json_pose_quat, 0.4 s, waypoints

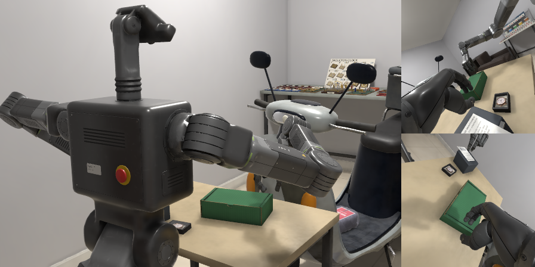R 491 -139 892, 3 -10 -99, -19 98 -10, 30, tips 15 24 124, 24 69 125, 6 69 125, -10 40 66, -21 39 60. L 268 172 916, 30 -53 -80, -48 64 -60, 15, tips 15 -32 123, 23 -63 125, 6 -63 124, -10 -41 65, -21 -39 59. Base. Camera -787 -795 1407, 79 58 -22, 58 -81 -4
{"right": {"position": [0.491, -0.139, 0.892], "rotation": [0.011, -0.096, 0.994, -0.050], "gripper": 0.030, "thumb": [0.015, 0.024, 0.124], "index": [0.024, 0.069, 0.125], "middle": [0.006, 0.069, 0.125], "ring": [-0.010, 0.040, 0.066], "little": [-0.021, 0.039, 0.060]}, "left": {"position": [0.268, 0.172, 0.916], "rotation": [0.066, -0.286, 0.904, -0.312], "gripper": 0.015, "thumb": [0.015, -0.032, 0.123], "index": [0.023, -0.063, 0.125], "middle": [0.006, -0.063, 0.124], "ring": [-0.010, -0.041, 0.065], "little": [-0.021, -0.039, 0.059]}, "base": [0.000, 0.000, 0.000]}

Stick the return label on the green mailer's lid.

{"right": {"position": [0.492, -0.139, 0.892], "ring": [-0.010, 0.040, 0.065], "little": [-0.021, 0.039, 0.059]}, "left": {"position": [0.186, 0.241, 0.925], "rotation": [0.158, -0.375, 0.833, -0.375], "gripper": 0.024, "thumb": [0.015, -0.027, 0.125], "index": [0.024, -0.066, 0.126], "middle": [0.006, -0.067, 0.126], "ring": [-0.010, -0.041, 0.066], "little": [-0.021, -0.039, 0.060]}}
